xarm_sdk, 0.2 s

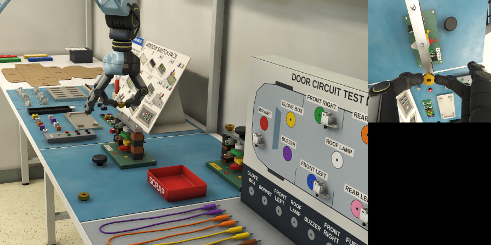R 663 168 140, -1 2 -100, -92 38 2, 21, tips 0 -25 157, 30 98 175, 0 19 159, -30 99 175. Base. Camera -37 -1268 564, 52 80 -28, 84 -54 4
arm.set_servo_cartesian([662.8, 167.6, 140.3, 179.0, 0.9, -112.5])
arm.set_gripper_position(118)
arm.move_thumb(0.0, -25.2, 157.2)
arm.move_index(30.3, 98.5, 175.4)
arm.move_middle(0.0, 19.3, 159.3)
arm.move_ring(-30.3, 98.5, 175.3)
base.move(0.0, 0.0, 0.0)

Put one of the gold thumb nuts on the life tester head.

arm.set_servo_cartesian([663.4, 166.6, 132.7, 178.8, 0.1, -112.5])
arm.set_gripper_position(37)
arm.move_thumb(0.0, -11.5, 151.1)
arm.move_index(30.3, 98.3, 175.4)
arm.move_middle(0.0, -2.8, 147.6)
arm.move_ring(-30.3, 98.4, 175.4)
